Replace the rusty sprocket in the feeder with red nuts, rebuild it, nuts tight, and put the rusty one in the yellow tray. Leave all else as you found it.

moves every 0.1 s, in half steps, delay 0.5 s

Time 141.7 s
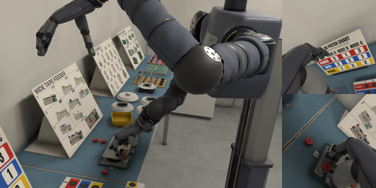C520 R495661520500600501400500491014t516533624i524562625m506561624r490540563l479539557e543623600 L458547450500600500599500511096t515512623i521394624m504394625r487393622l472396602e531541404

R500498500498402499500
R500498500499408498500m500491497r500501498l500501499
R498500501499414498500
R498500501499416498500
R498500501500414500500r499501499l500501499e448464455
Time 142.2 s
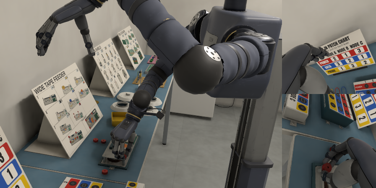C520 R495661521499600501456501410013t515533624i524561625m506561624r490540559l479539553e521604620 L457547451500600500599500511096t515512623i521394624m504394625r487393622l472396602e531541404

R499500498499412498500
R499500498499406498500
R499500498499398498500r500502499l500501499
R499500498500392500500
R501500498500390500500e472484396
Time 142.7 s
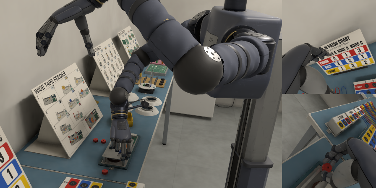C520 R495661521499600501537501407013t515533624i523561625m506561625r490541557l479540552e502588614 L458547450500600500599500511096t515512623i521394624m504394625r487393622l472396602e531541404

R501498498502388499500
R501500498502388499500
R501500498501390502500e493482410
R502498499501390502500
R502498499502418501500
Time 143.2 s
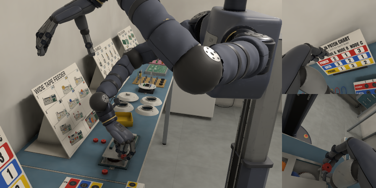C520 R494660521500600499597500477013t515533624i523561625m506561625r490543556l478542551e494585592 L457547451500600500599500511096t515512623i521394624m504394625r487393622l472396602e531541404

R502500499502464499500
R502500499500492500500t500518493i499492497m500492496
hold
Rt499516495i499492498m500493497
Rt500508498i499497499m500497499
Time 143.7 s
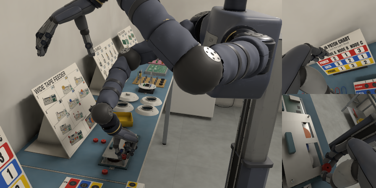C520 R494660520500600500575500567013t515533624i523561625m506561625r490543556l478542551e493581570 L458547450500600500599500511096t515512623i521394624m504394625r487393622l472396602e531541404

R502498499500502500500t501500500i500501500m500500501
R502500499500516500500t500499500i500502500m500502500
R500500500500534500500t500498500i500503500m500503500
R501500502500554500500t500497500i500504500m500504500e497504532
R501500502500576500500t500497500m500503500
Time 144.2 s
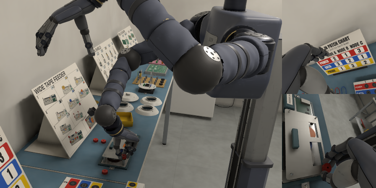C520 R494660520500600500572500569014t515532624i524561625m506561625r490543556l478542551e493581569 L457547451500600500599500511096t515512623i521394624m504394625r487393622l472396602e531541404

R499500502500592500500i500501500
R499500502500600500500m500501500r500499502l500499502
R501500502500604500500t500499500i500501500m500501500r500499504l500499503e512512594
R501500502498606501500r500497505l501498506
R501498502498606501500t500499500m500501500r500499506l500499504
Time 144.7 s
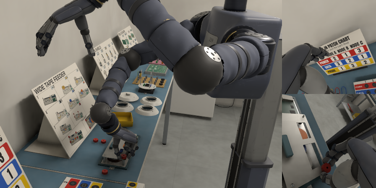C520 R495660520500600500594500535022t515529624i524566625m506566625r490543556l478542551e493583576 L458547450500600500599500511096t515512623i521394624m504394625r487393622l472396602e531541404

R502500501500606500500l500500502
R502500501500602500500r500500504l500500502e530500583
R502500501498594501500r500500502e537508571
R502500499499588502500r500500502e554534558
R502500499501584502500l501500502
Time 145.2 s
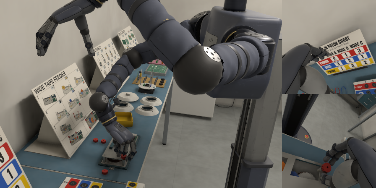C520 R494660521500600500581500441025t515527624i524567625m506567625r490540561l478540556e497587602 L457547451500600500599500511096t515512623i521394624m504394625r487393622l472396602e531541404

R502500499500582500500r500500501
R502500499498586501500e573564515
R504500499501596502500l500499501
R502500499501602502500
R499500498501606502500
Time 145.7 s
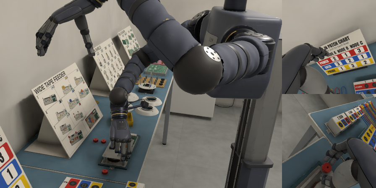C520 R495661521500600501505501400025t515527624i524567625m506567625r490540565l478540558e509593619 L458547451500600500599500511096t515512623i521394624m504394625r487393622l472396602e531541404

R499500498500608500500e581574427
R499500498502608499500
R499502498502608501500
R501502498502608501500e554542383
R504500499502608499500
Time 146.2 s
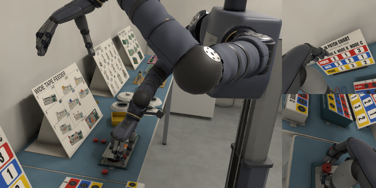C520 R495660521501600500418500442025t515527624i524567625m506567625r490540566l478539560e531613616 L458547451500600500599500511096t515512623i521394624m504394625r487393622l472396602e531541404

R504500499502606499500
R503500497504582499500e520502403
R503500497503540497500
hold
hold
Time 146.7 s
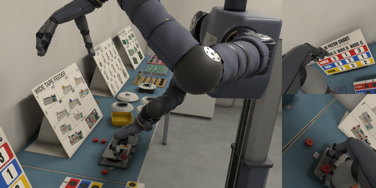C520 R494660520500600499405500530025t515527624i524567625m506567625r490540566l478539560e548626588 L458547450500600500599500511096t515512623i521394624m504394625r487393622l472396602e531541404

hold
Rt500504500i500496500m500495500
R501500498500496500500
R500500500500488500500m500495500
R501500502500474500500t500503500i500496500m500496500
